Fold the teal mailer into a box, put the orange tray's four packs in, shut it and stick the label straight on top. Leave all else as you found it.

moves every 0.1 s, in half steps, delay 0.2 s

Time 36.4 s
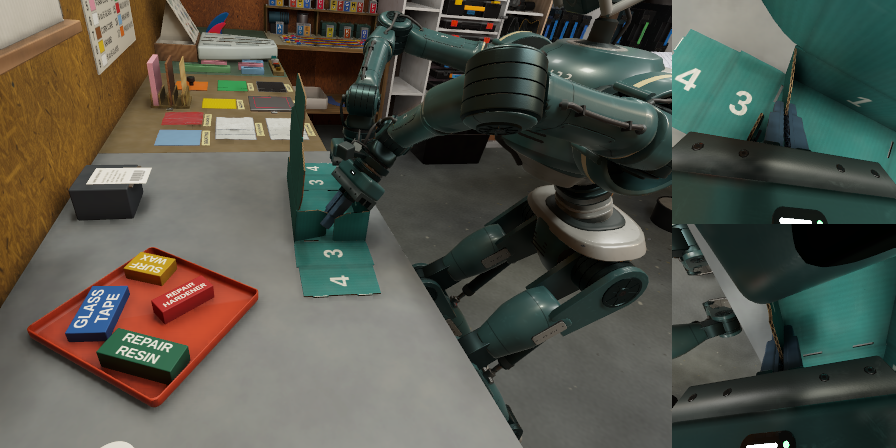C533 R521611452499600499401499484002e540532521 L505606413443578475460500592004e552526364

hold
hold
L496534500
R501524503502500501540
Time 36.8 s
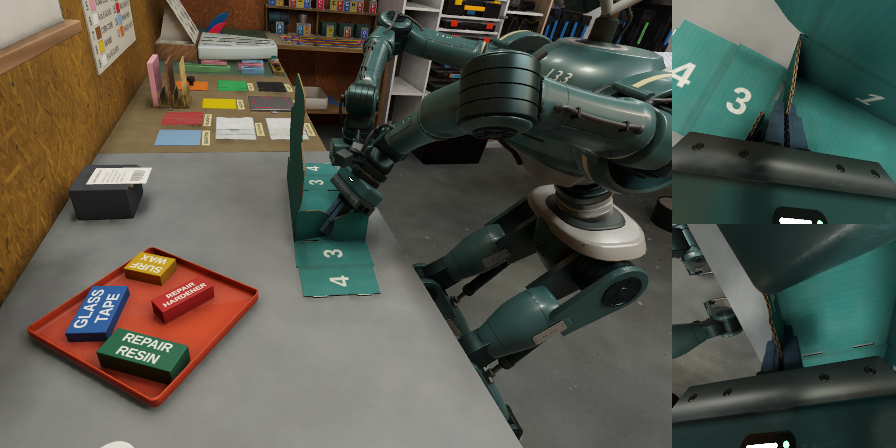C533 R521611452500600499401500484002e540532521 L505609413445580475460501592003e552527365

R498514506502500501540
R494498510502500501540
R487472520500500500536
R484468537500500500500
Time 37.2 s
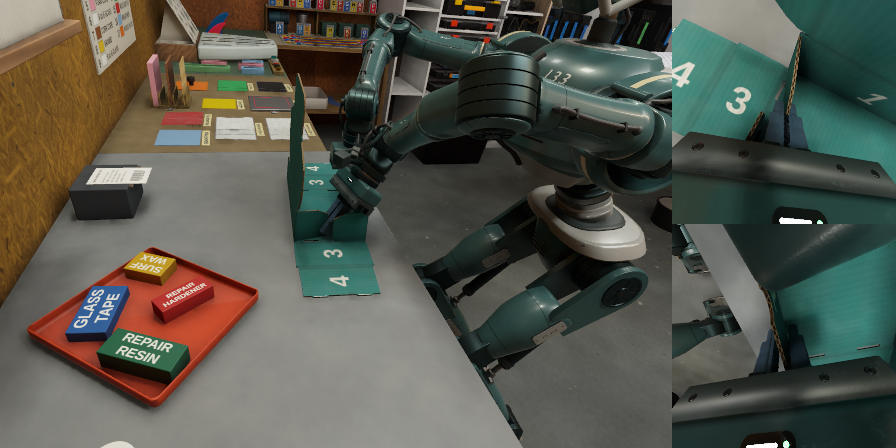C533 R521613453500600500401500484018e540533521 L505610413446581475460502592003e552527365

R474464567e522476554
R462462590e531478570
R449478591e528492560
R439494570
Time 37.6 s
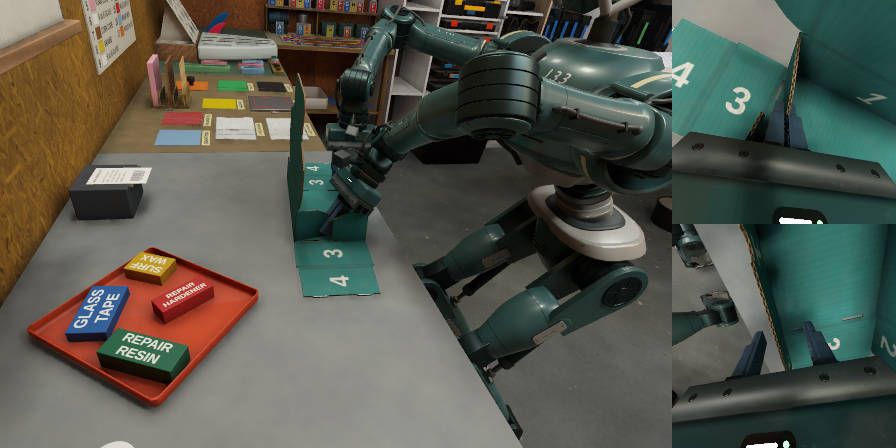C533 R517605464500600500401500484050e543529529 L505610413446581476461501592003e552527365

R430502517
R430504465
R448504429
R476504416
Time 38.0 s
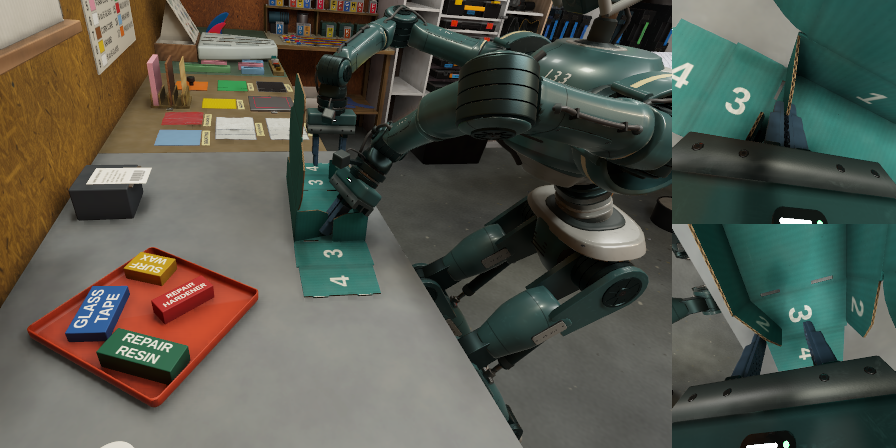C533 R505602474501600499401501484050e546529536 L505610413446581475461502592003e552528365

R509502418e484496440
R534502432e493488460
R543502454
R538502474
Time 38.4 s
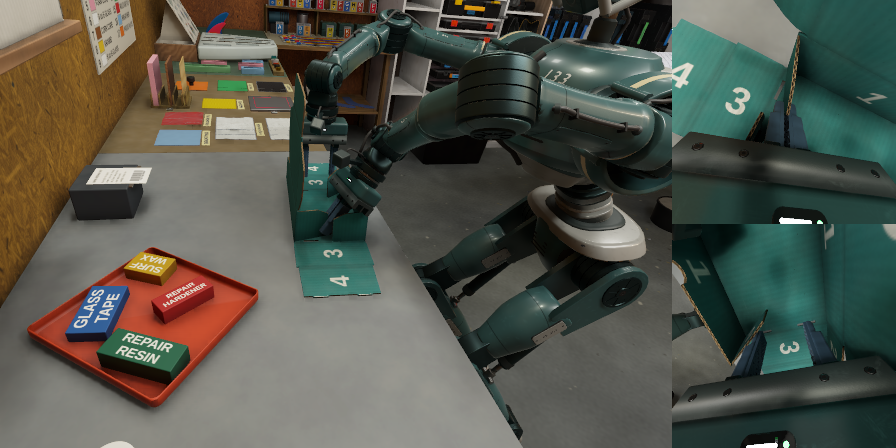C533 R502602457500600500401500484050e540531521 L505610413446581475461502592003e552527365

R519502489
R505504496
hold
hold
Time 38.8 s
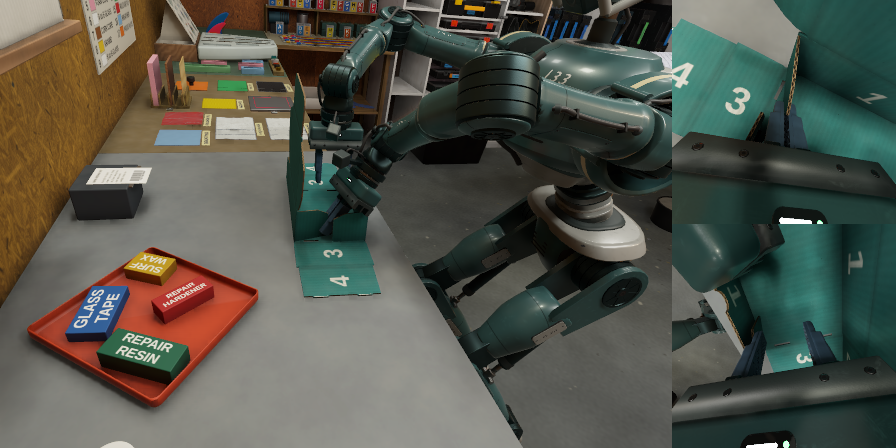C533 R509602452500600500401500484050e540529518 L505610413446581476461502592003e552528365

hold
hold
R496504502
R494506501
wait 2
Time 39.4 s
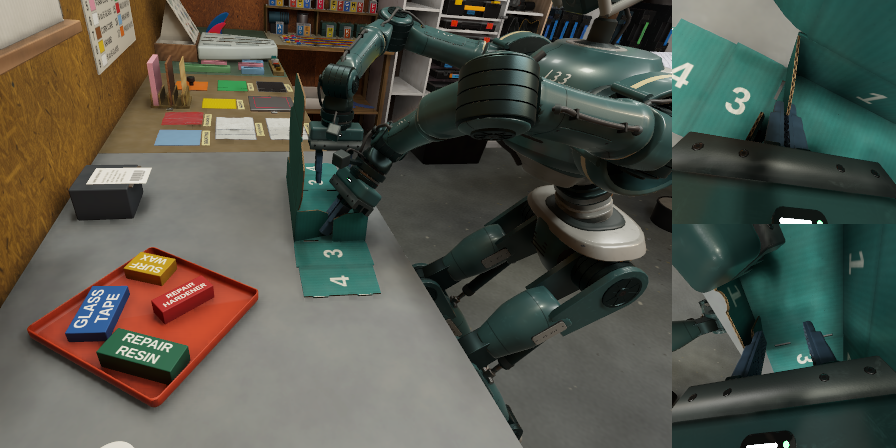C533 R509602452500600500401500484050e540529518 L505610413446581476461502592003e552528365

hold
R491502518492514495460
R485500538482532491460
R479498563471550486460
R470496576461562482460e538522607
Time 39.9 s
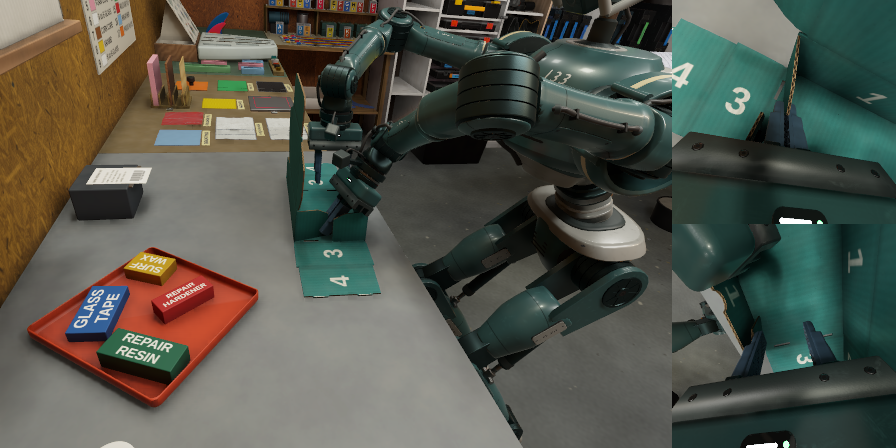C533 R508603454501600498401501488050e540530520 L505610413446581476461501592003e552528365

R461498580458568480500
R453500574458570480500
R441506567460570481500
R431508560460570481500
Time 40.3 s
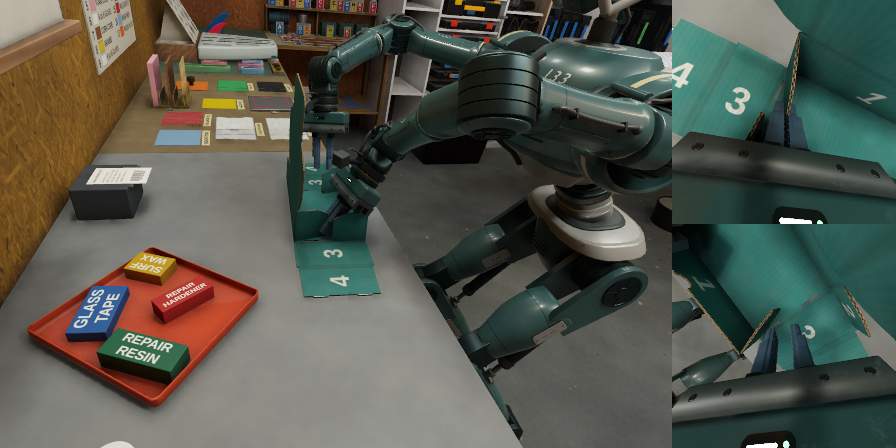C533 R503602469505595469405514529014e548535541 L505610413446581476461501592003e552527365

R424508544460568481500e523534531
R419510527460566481500e511532512
R416510494465556485500e490530486
R427510465474542488500
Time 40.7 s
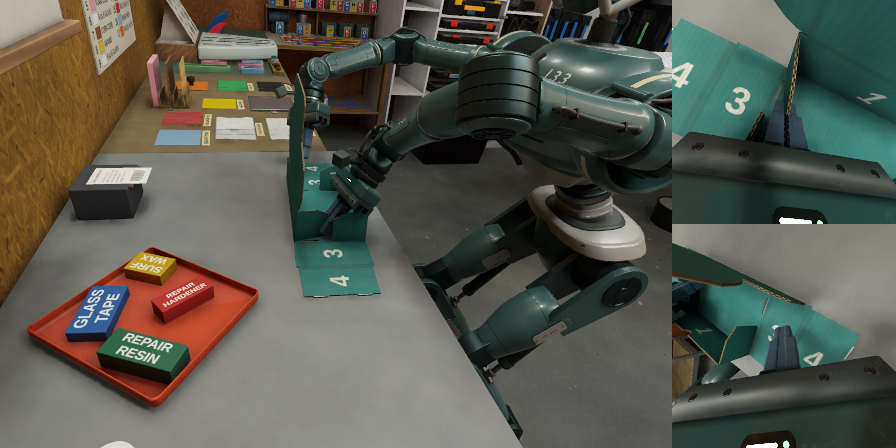C533 R489603481493581442435541564000e555544553 L505610413446581476461501592003e552528365

R476502452487524494500
R530494453498510499500
R566494459512506503500
R579500465527510503500
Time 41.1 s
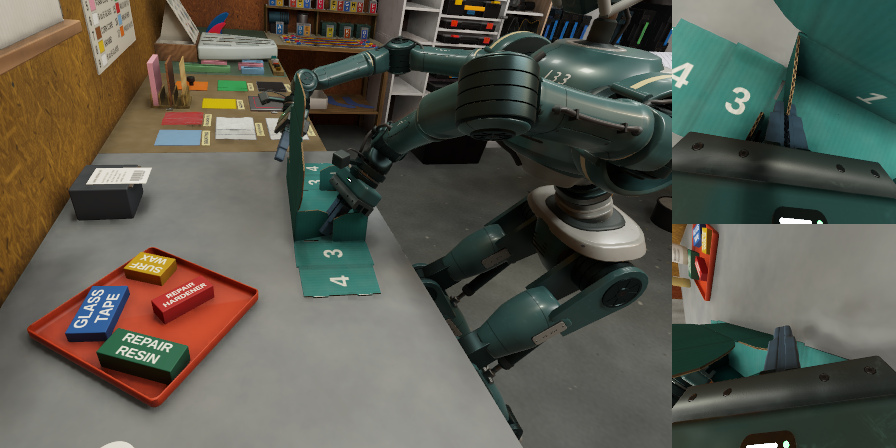C533 R477604476479569431461559571000e553548549 L505610413446581476461501592003e552528365

R568504453536514504500
R549506446538516503500
R533506441539518501500
R515508429537516502500e455444393
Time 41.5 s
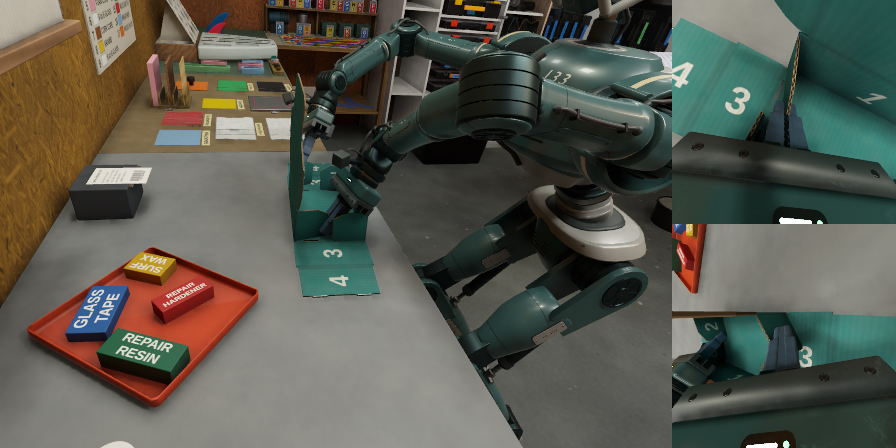C533 R491603468471579446466544583000e554534550 L505610413446581476461501592003e552528365

R493508425529512502500e457474392
R478506441513508501500
R476504463
R482502484
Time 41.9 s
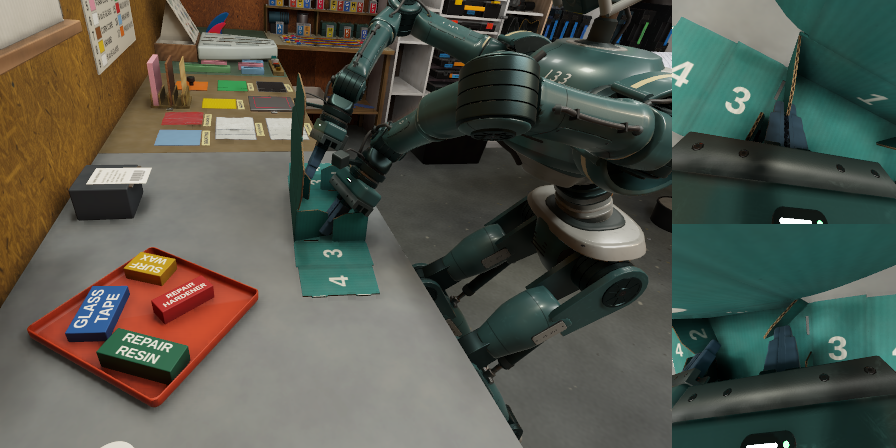C533 R494603455463589472475519595000e545521529 L505610413447581476461501592003e552528365

hold
hold
R502498520500498496500 L497528498501500506490
R507492545498498492500
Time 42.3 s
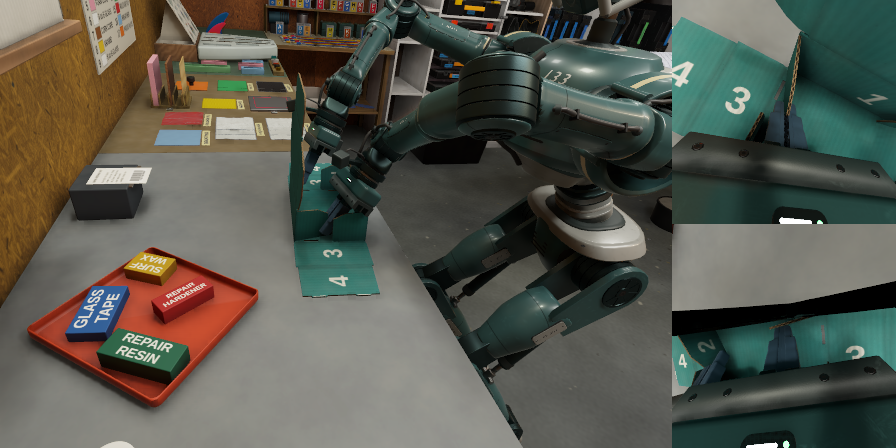C533 R491603450462589474476518595000e543522524 L505610413447581476461501592003e552528365

R511484580495498490500
R510482606495498485500e543506596
R499488620495498482500e549516595
R489494626493496481500e548530585
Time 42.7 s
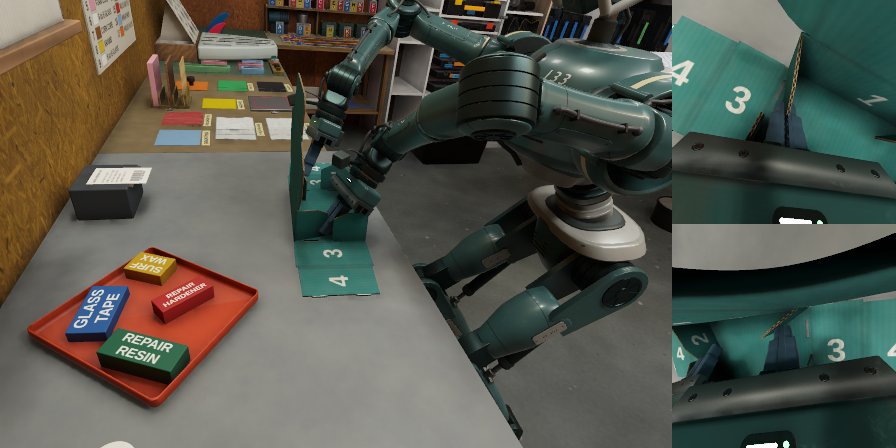C533 R493601460467590472476521595000e547522534 L505610413447581476460501592002e552528365

R482500629494496480500e543536570 L496526500504502505500
R481506626493496481500e535536553 L497524498508502505500
R483528608487496483500e527540539 L497522498516502508500
R486548586481496485500 L497518498521502508500
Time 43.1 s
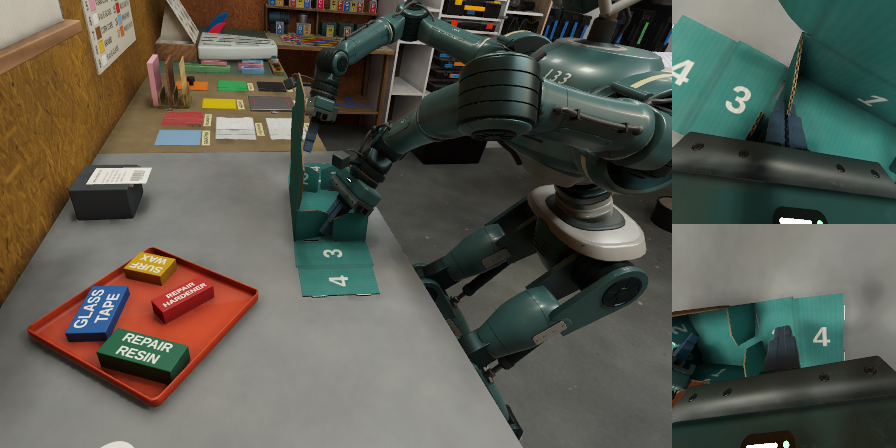C533 R492598486480592467478529593000e557527552 L505610413447581476460500591002e552528364

R491558544487496491500 L496516500521502508500
R496552510 L496516500516502508500
R499530494
R499512497500500500500
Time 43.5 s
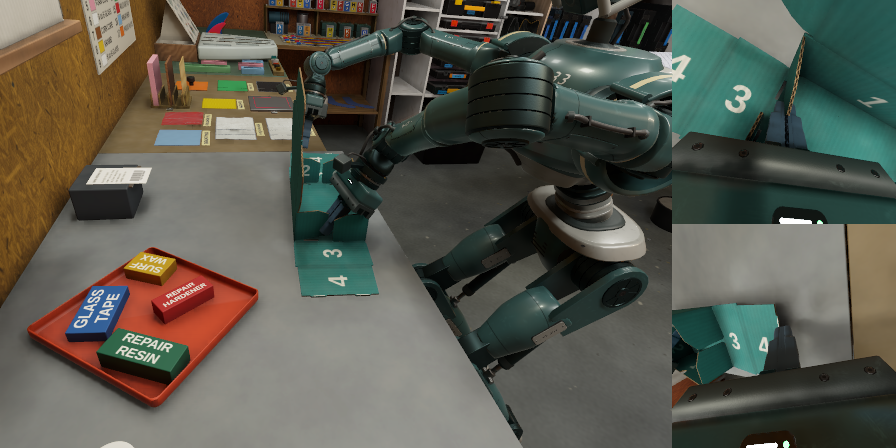C533 R490607505491589456479542588000e561537558 L505610413446583485460491591002e554528359

hold
hold
hold
hold
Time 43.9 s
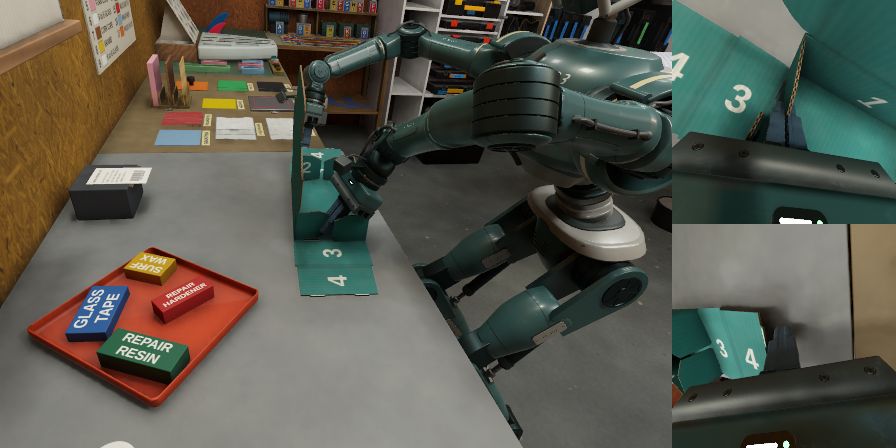C533 R490610504492589455478542588000e560539558 L505609413446583487460488591002e555528357

hold
R499500497
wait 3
R501500479
R504494460
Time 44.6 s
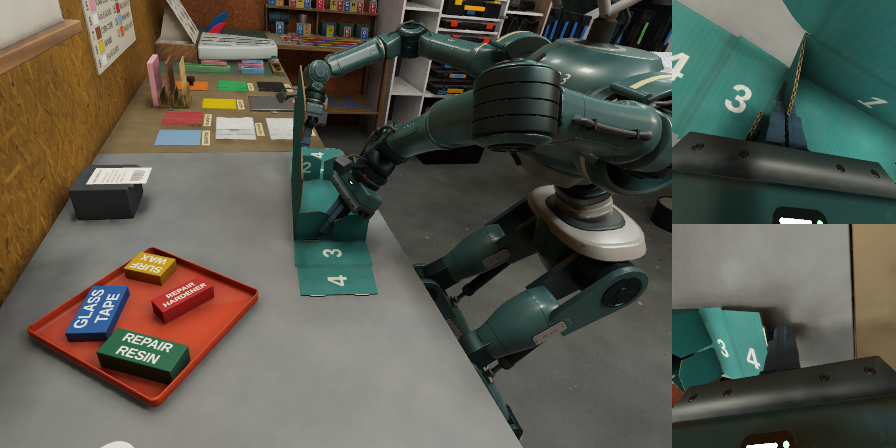C533 R491610504492589456478542588000e560539558 L505609413446583487460488591002e555528357

R506466454 L496520500500500507500
R511436445498498499525e495462490 L496522500494502506500
R513420435503496499500 L495526504492502505500
R511416438510500499540 L495528504490502505500
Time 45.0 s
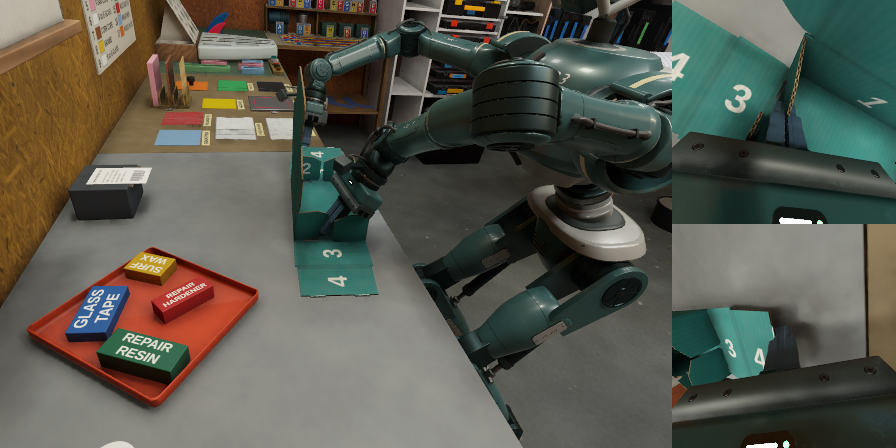C533 R491607499490589456479541589000e560537557 L505610412446583485460490591002e554528358

R512422432529504502535 L496530502490502505500
R511432427546506506540 L497532501492500505500
R512454422552508507540e463410394 L496530500498500503500
R512478422545508507540e468428387
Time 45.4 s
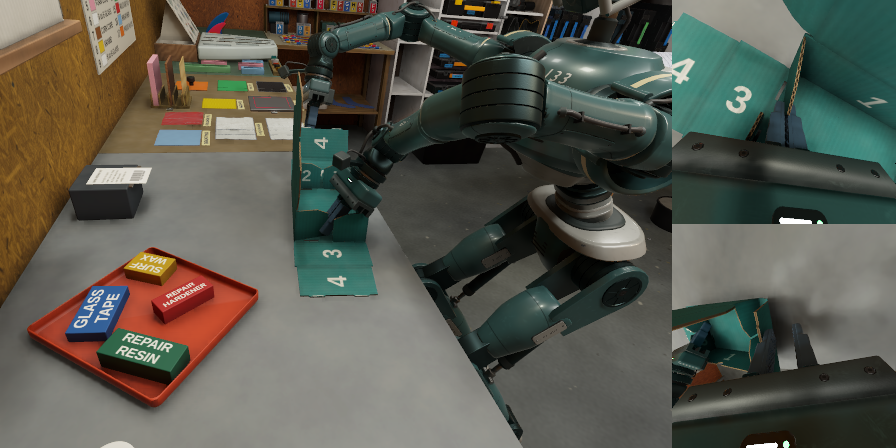C533 R493589486489593465480532593028e557525551 L505610413446581477461500592002e552528363

R512504429527504503540e474464407
R508526439509502501540
R505548456
R501560465498500503517
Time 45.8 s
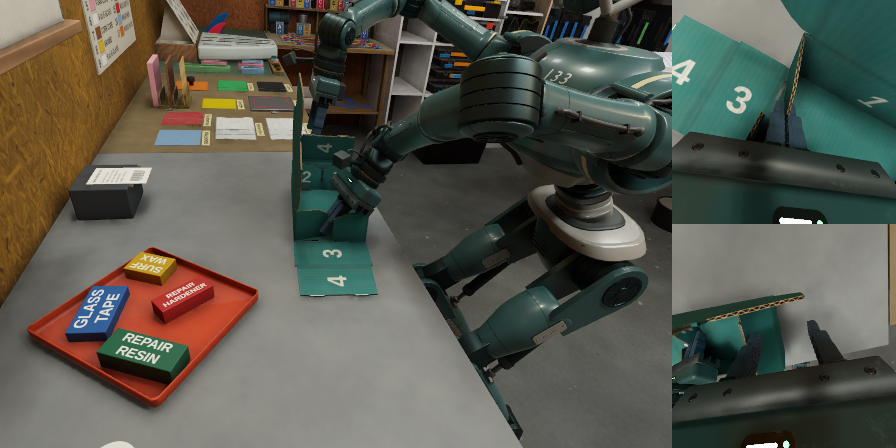C533 R496582469483598497484500599064e550510529 L505610413446581477461501592002e552528364

R498570477496498507500
R494572487496498510480
R490568496496500510500
R489562502497500512467e490530505
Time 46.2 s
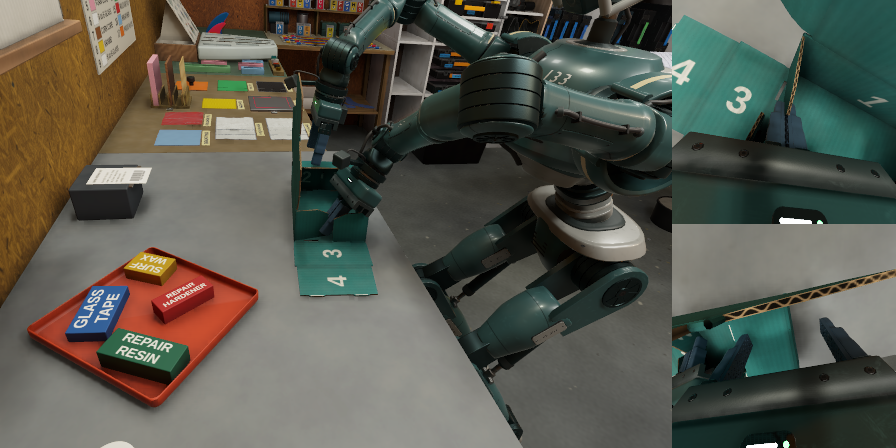C533 R497593462479598497484500599090e546514523 L505610413446581477461501592002e552528364

R488556504497500512500e490532508
R489548502497500512460e492532509
R488534504498502511460e495528511
R491520506500502507460e499520513
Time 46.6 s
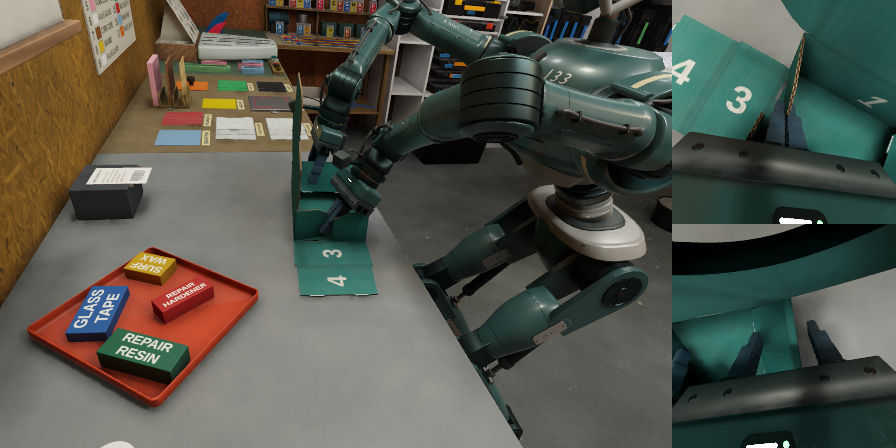C533 R495606461470595494483501599054e544520523 L505610413446581477461500592002e552528364

R491508506500500504464e500516512
R492498505e501510510
R494494498500500500500e500506504 L496524502
R495490497 L496518502
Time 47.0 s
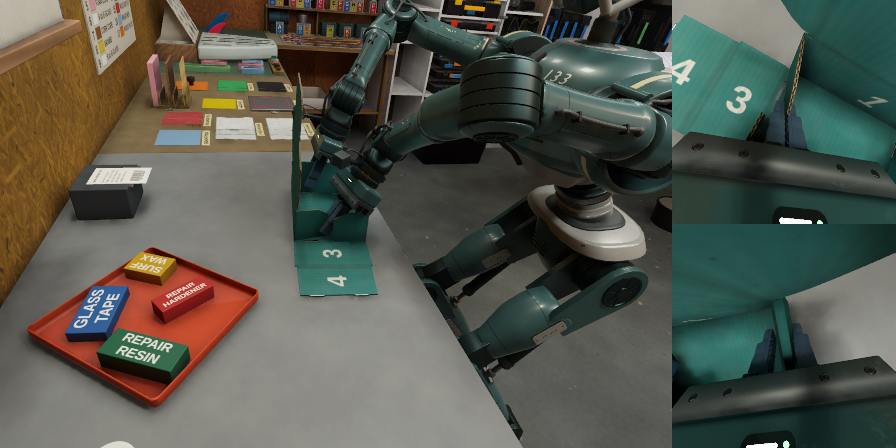C533 R494610462464593494484500599019e543525526 L505610413446581477461500592002e552528364

R498488492 L497512501
R499486490 L497508501
R501486491
L496508502
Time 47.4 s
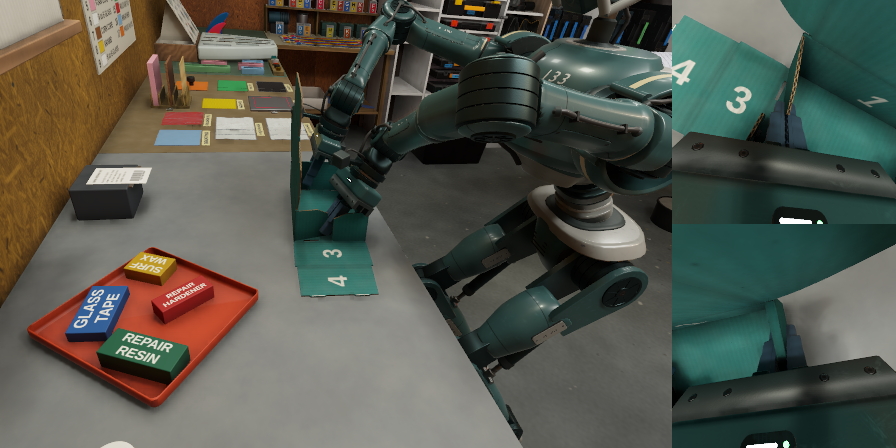C533 R494609463464593497486497599008e543525525 L505610413446581476460500592002e552528364

L497508501
hold
R501494491491496499509
R501502491492498512500
R500510493496500526500
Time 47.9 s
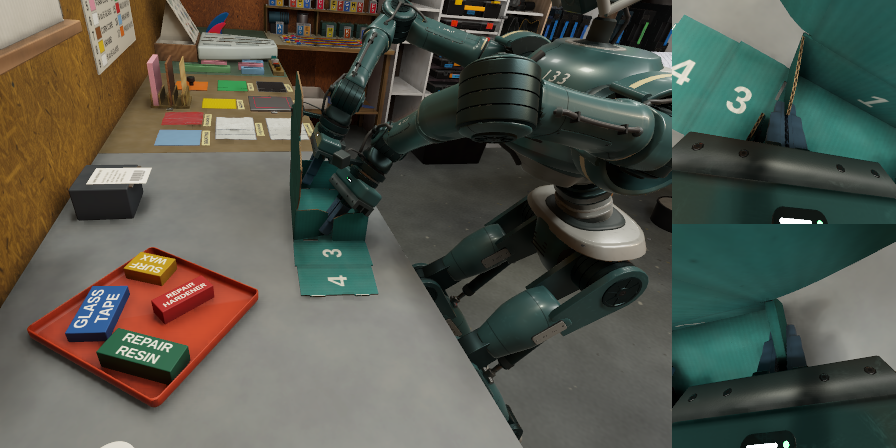C533 R493609463463593498486496599008e543525525 L505610413446581477460499592002e552528364

R500520493498500525500
R500528493499500516500
R503536495500500507500e493534500
R503538495e493540500 Le497498508
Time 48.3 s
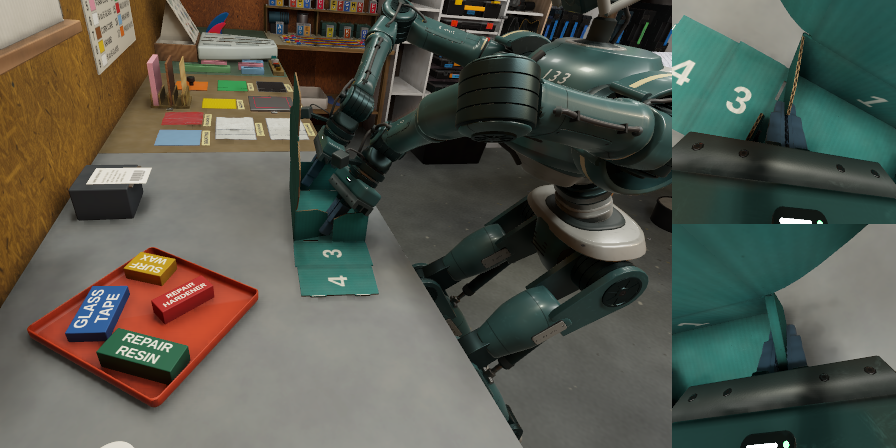C533 R493610463450587497486496599009e543525526 L505610413447581476460501592002e552528364

R505538496
hold
hold
hold
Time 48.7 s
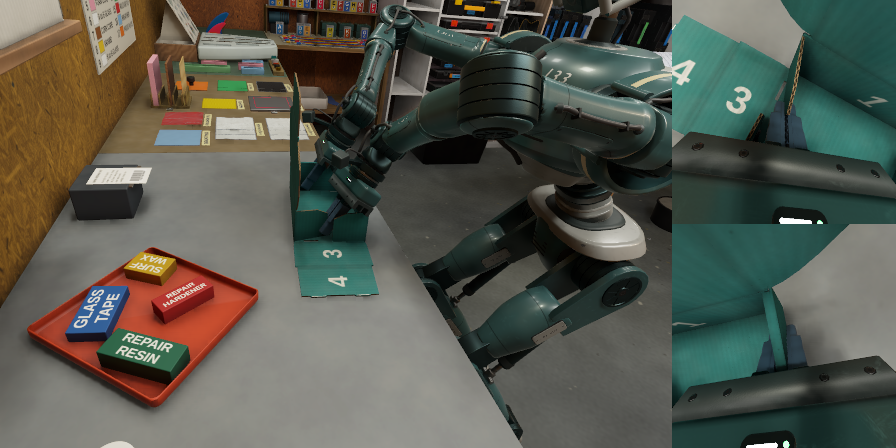C533 R493612463448586496486496599009e542529527 L505610413447581476460501592002e552527364

hold
R503538495502502504510
R502542497
R502546497505504503500
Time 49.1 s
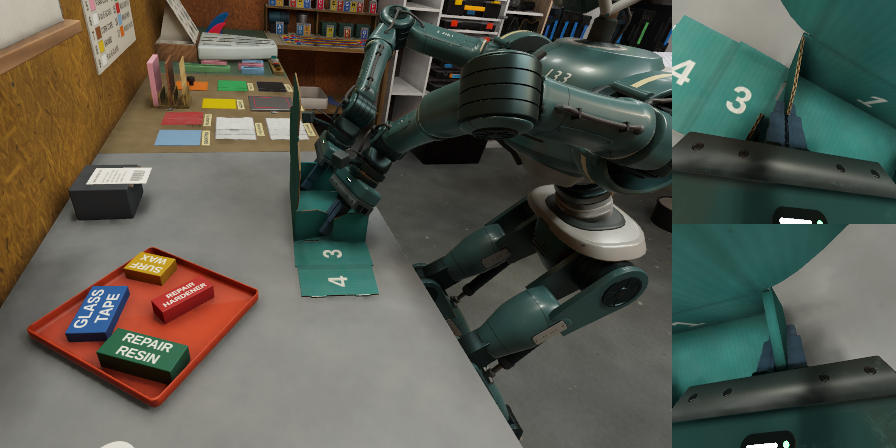C533 R493612463449586496486496599009e542529527 L505610413447581476460501592002e552527364

R501548498
R502548497506504506500
hold
hold
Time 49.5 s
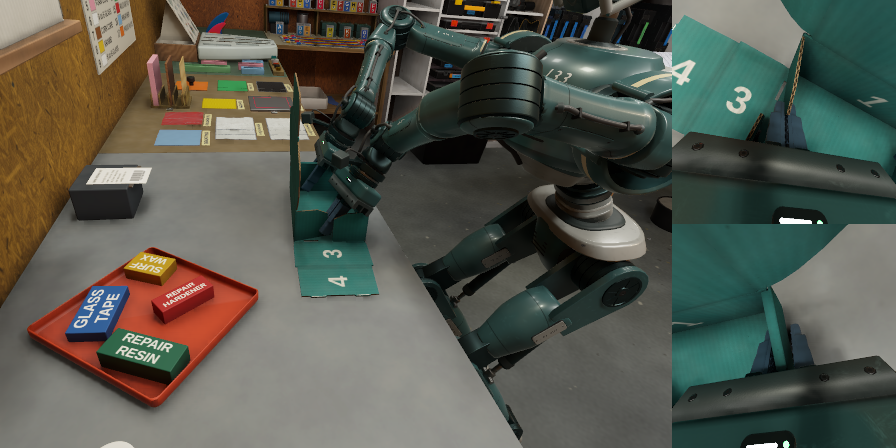C533 R493612463450586497487496599019e542529527 L505610413447581476460501592002e552527364

R502542497502504508496 L497494501502506504512
R503534495500504507500 L499480502504508500500
R507524493497502508496 L505454503508510498500
R510514492496502510500 L514436504512512493496
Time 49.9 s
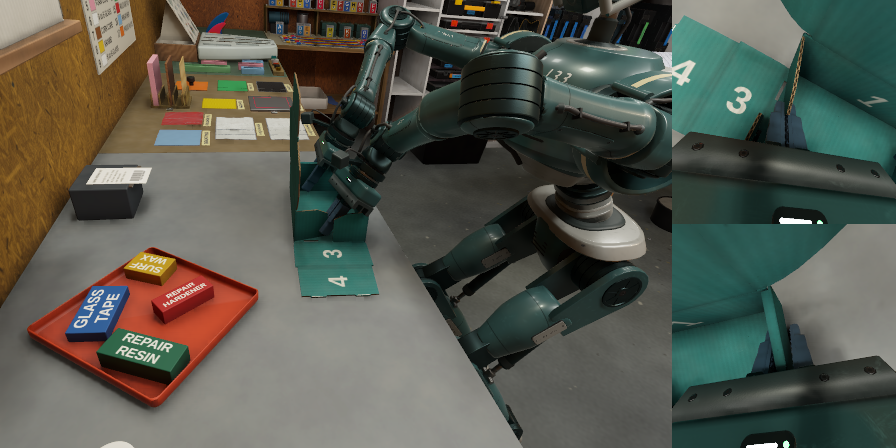C533 R493612463450587496486496599015e542529527 L505609413447582477461500592005e552527364

R510508495497502508497 L521418492517518487500e547454433
R508504498496502507500 L525414476523522482497e566460412
R503504499496502507497 L518444435525522480500
R501504498494502506500 L507486400522520481497
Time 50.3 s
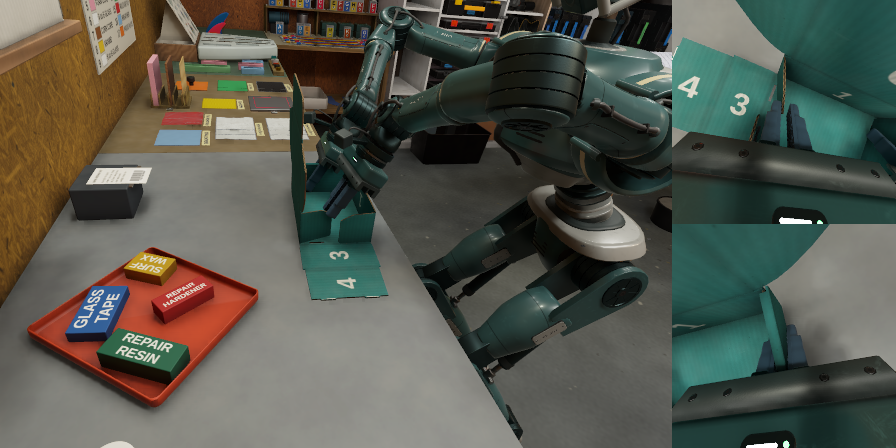C533 R494612461450587494486499599009e543529528 L508596412450586490470494595010e559519354

R500506500492500505500 L501514382522520481500
R500508500489500502500 L501526382522520481500
R500508500489502502500 L499532383521520482500e566548440
R500508500489502502500 L497538389520520484500e553544458
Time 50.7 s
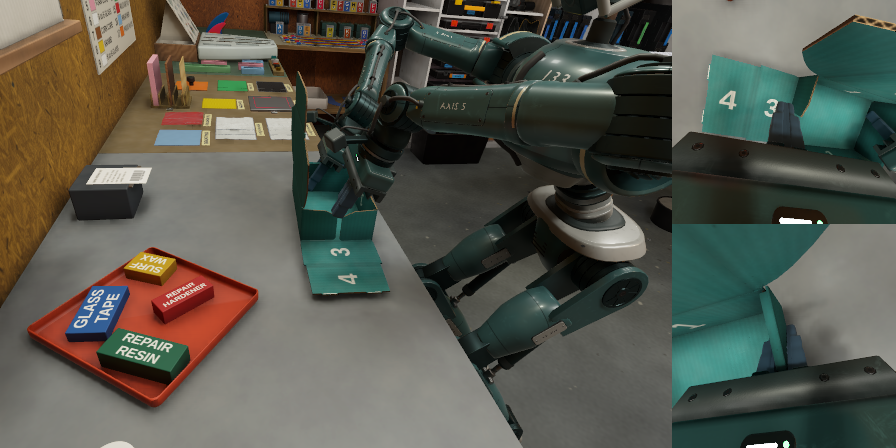C533 R495612461449586491486503599009e543530530 L511590394463592512483480597000e577523330

R500508500487502501500 L500556407524518489500e537544472
R500508500489502502500 L503570433526514493500e521548482
R498508499491502504500 L502566468517508496500
R499510497492502502500 L500550496
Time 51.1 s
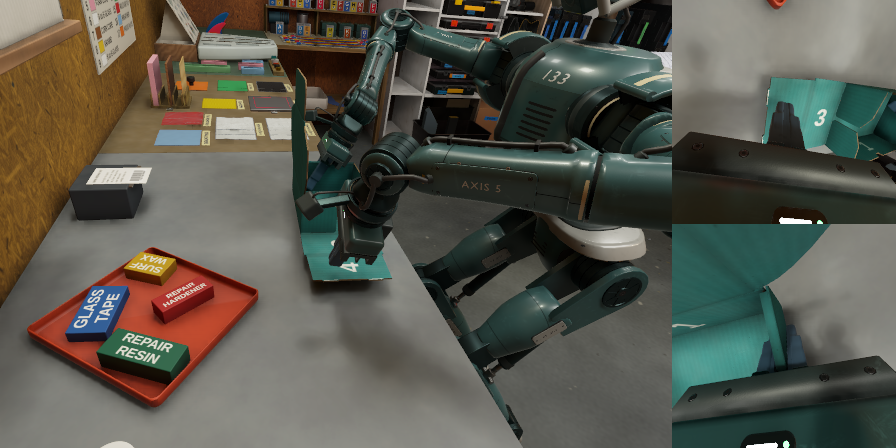C533 R495612462450585485486510599009e545531534 L511599371477592533493465593000e589534320

L498528506
hold
L500502500
hold
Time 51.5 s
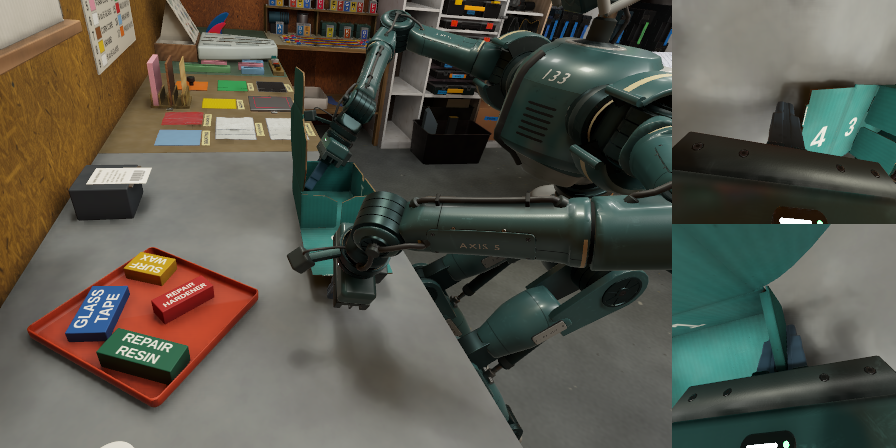C533 R495612462452585481486514598009e545532535 L511609367480589540496458591000e589539319

hold
hold
L500500500
hold
L502500501
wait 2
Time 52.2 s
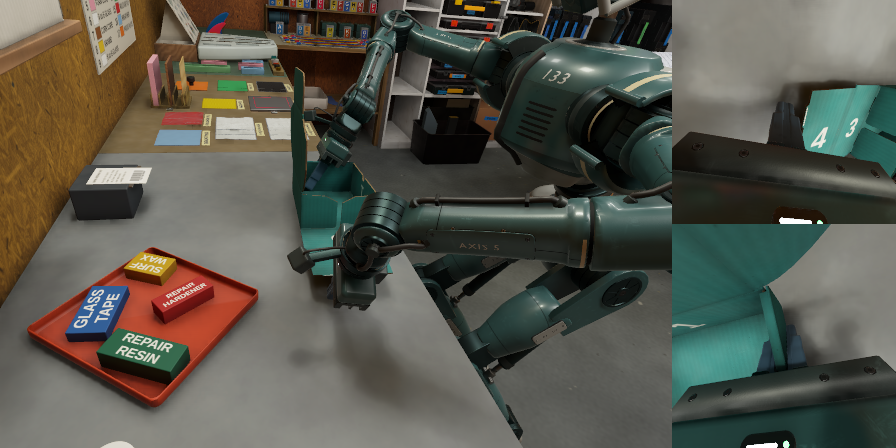C533 R495612462452585481486514598009e545532535 L511609367479589540496458591000e589539319

hold
L496500521
L493492541
R498510499501502506500 L493464548
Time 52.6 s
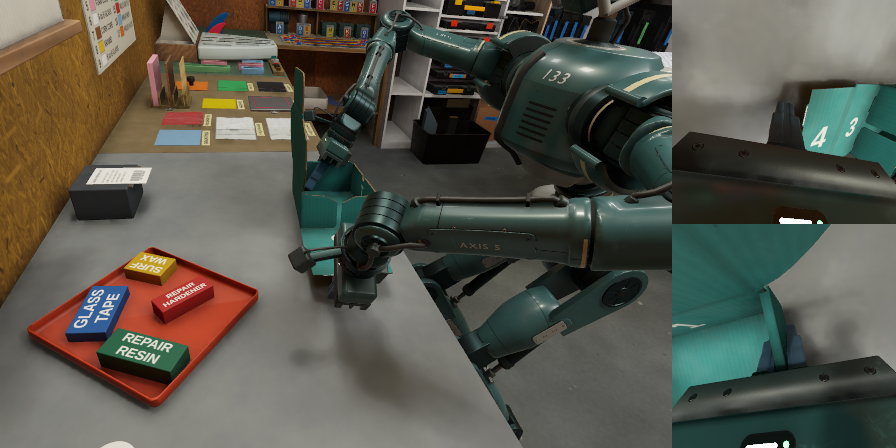C533 R495612462452585481486514598009e545532535 L511609368479589540496458591000e589539319

R499512494505502508500 L494434558500502500525
R500514493512502508500 L493418560497500501500e480460516
R499520494515502507500 L492414561491500499540e472448525
R499520494512502508500 L490420567470498495537e447430549
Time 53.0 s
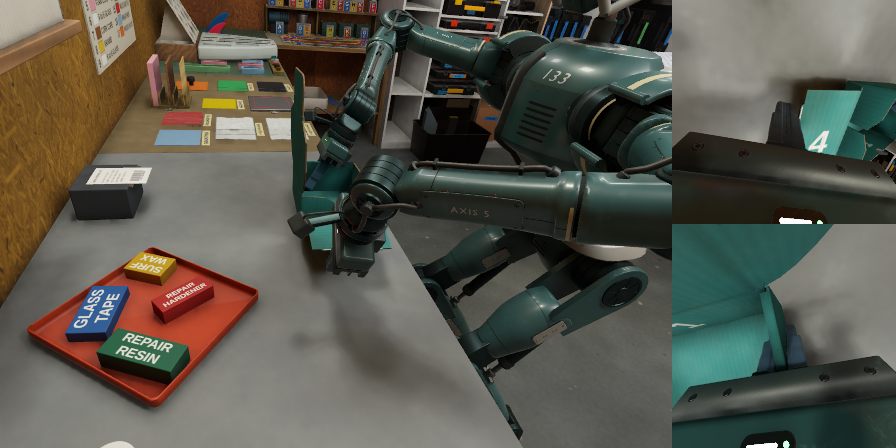C533 R495612462451586485486510599009e545531534 L510599377479590539495459591004e587536321

R499522497507502507500 L489432576452494493540e424414582
L489452581447492494540
R498522499498502506500 L490472579453492496540
L490500572472494496540
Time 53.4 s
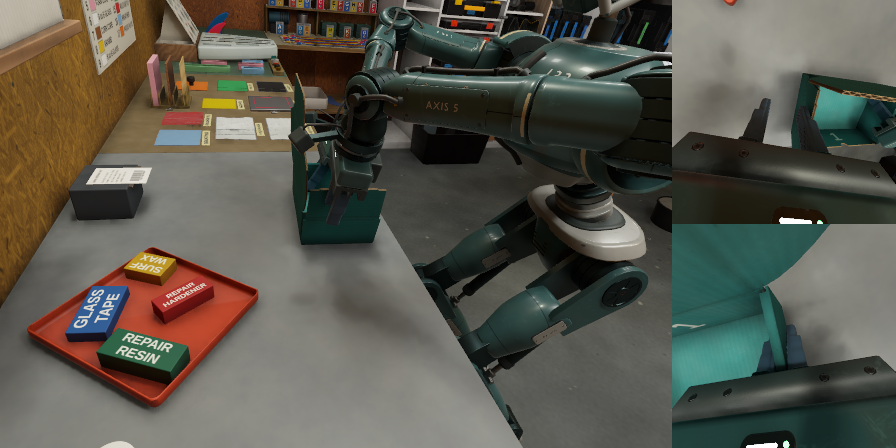C533 R495612462450586493486500599009e543530529 L508583392481597516491483598040e576522332

L491524563491498499540
L492544547501500503533
L493558533501502506519e479514525
L493568519500502507500
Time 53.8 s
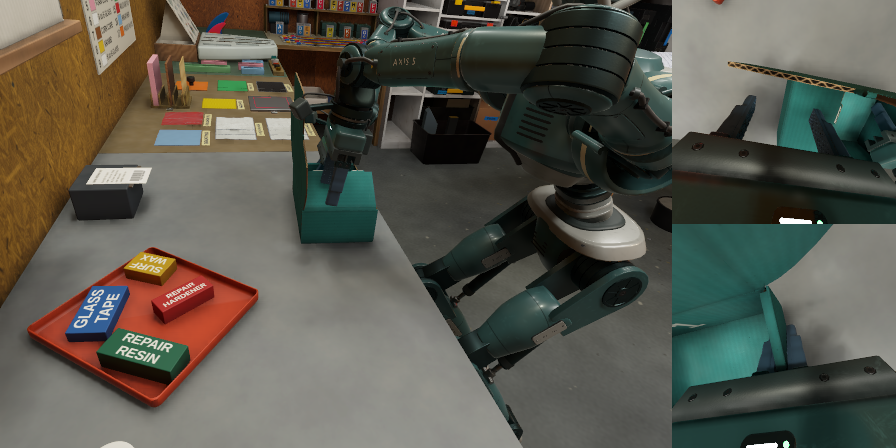C533 R495612462450586493486500599009e543530529 L506584406482598497487501599076e563514351

L492568509501502510481
L492566502500500512500
L492560497500500512467
L490554496499500513500
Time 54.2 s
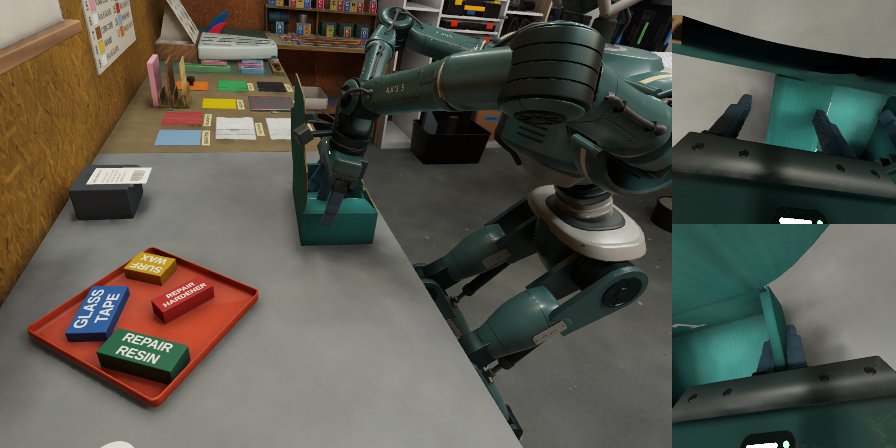C533 R495612462450586494486499599009e543530528 L505598410476597497488500599077e559518354

L490546496499500513460e494510506
L492532495498500511460
L495516492497500508460
L495504492500500504464
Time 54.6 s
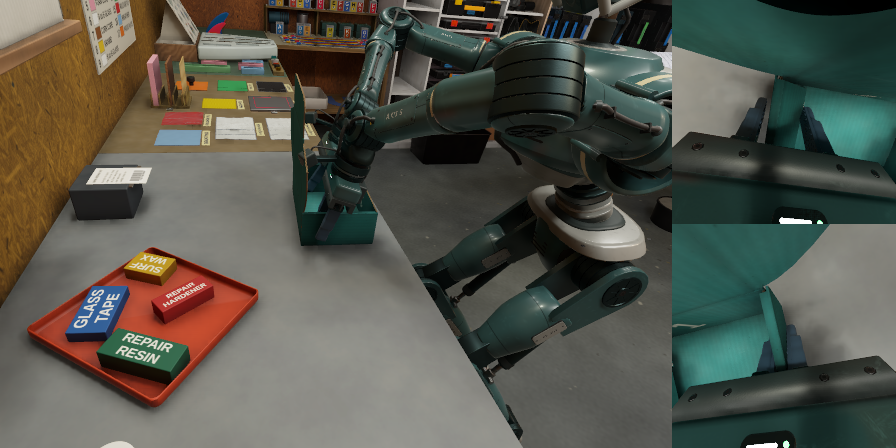C533 R495612462450586494486499599009e543530528 L503608409466594496488500599041e557522355

L497498498
L496494500
L497494505
L498492511
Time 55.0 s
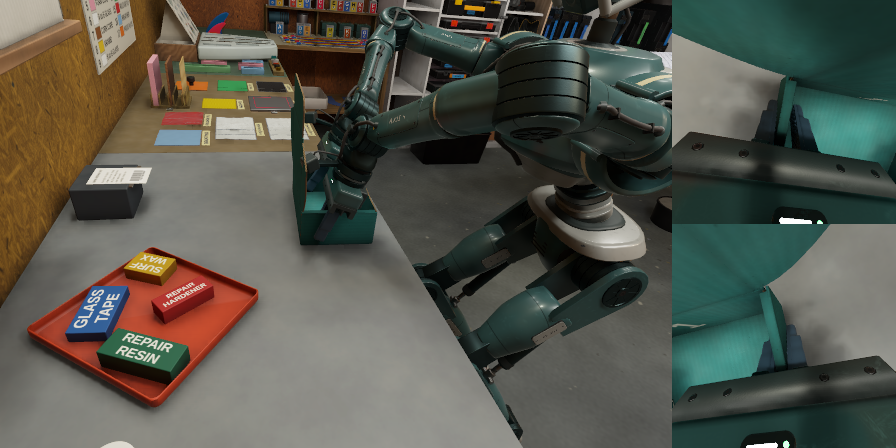C533 R495612462450586494486499599009e543530528 L503608407464593497487499599016e558523354

L499490513
L499492513
L499494513503504502500
hold
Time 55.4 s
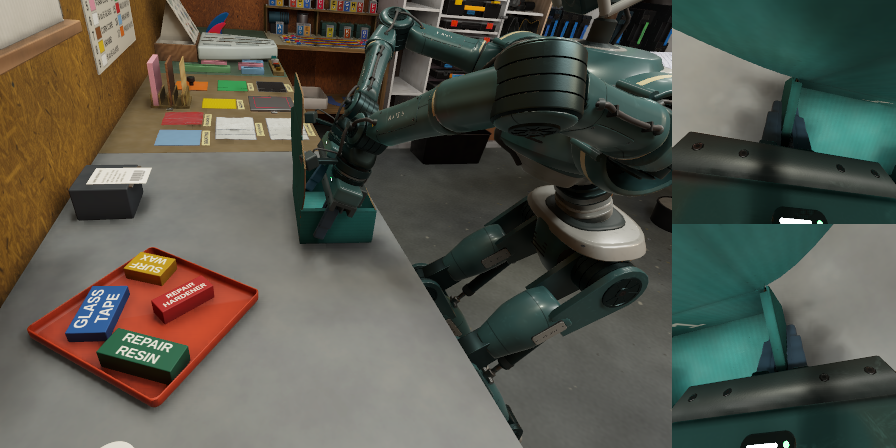C533 R495612462450586494487499599009e543530529 L503607407465593493486502599008e558522355

hold
L500504507499500516509e501510491
L503512502493496529500e497518493
L504520500492496531500e493518503
L506528502494498517509e490520508
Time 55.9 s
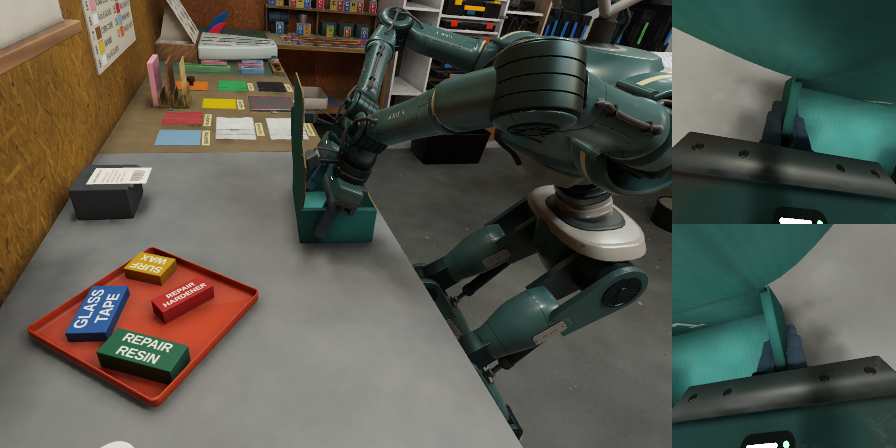C533 R495612462450586493486500599009e543530529 L503607407462592492485502599009e558523354

L506538502493498507500e487534509
L503538502e490542501
L503538502e491538504
hold
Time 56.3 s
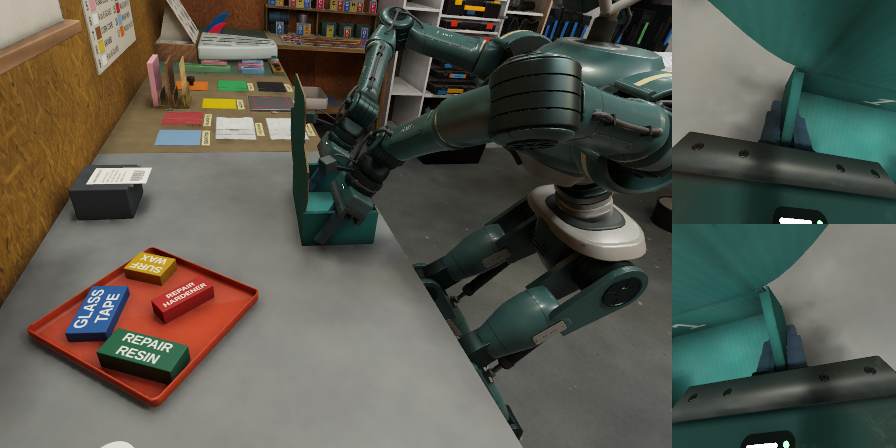C533 R495612461450586493486499599009e543530528 L503610406449585489483503598010e557526353

hold
hold
hold
L502538501492498505510
